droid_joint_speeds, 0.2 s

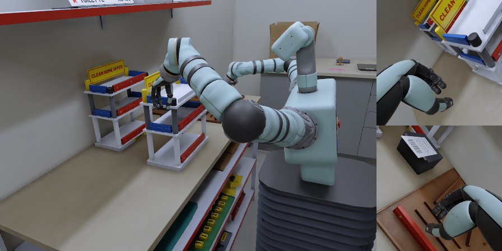R joints 55 95 -44 107 101 -61 40, 525 -382 984, 0 1 -100, 98 18 0, 18, tips 12 24 104, 18 55 105, 4 55 105. L joints 134 101 -91 110 133 -90 51, 457 312 1203, 0 0 -100, -97 26 0, 18, tips 13 -24 104, 17 -55 105, 3 -54 105. Torso joints 210. Base. Camera 7 1041 1507, 41 -82 -40, -90 -43 -5

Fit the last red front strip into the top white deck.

[-0.32, 0.18, -0.08, -0.27, -0.24, 0.35, 0.11, 0.76, 0.000, 0.000, 0.000, 0.000, 0.000, 0.000, 0.000, 0.000, 0.000, 0.00, 0.00, 0.00, 0.00, 0.00, 0.00, 0.00, 0.78, 0.000, 0.000, 0.000, 0.000, 0.000, 0.000, 0.000, 0.000, 0.000, 0.000, 0.000, 0.000, 0.00]
